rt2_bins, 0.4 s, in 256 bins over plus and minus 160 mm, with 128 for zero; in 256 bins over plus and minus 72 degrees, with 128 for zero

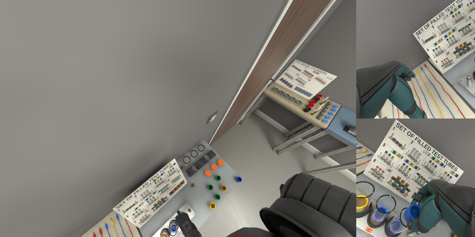R 114 4 173, 0 0 -100, 100 0 0, 33, tips 15 21 124, 24 69 126, 6 70 125, -11 43 56. L 82 368 243, 0 0 -100, -100 2 0, 96, tips 15 12 123, 21 -106 124, 4 -106 125, -13 -107 122. Base. Camera 217 -43 1057, 45 -34 -83, -60 -80 0

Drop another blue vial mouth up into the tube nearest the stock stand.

0 128 129 117 128 128 128 206 128 128 128 128 128 128 128 128 128 128 128 128 128 128 128 128 128 128 0 128 128 128 128 128 128 128 128 128 128 128 128 128 128 128
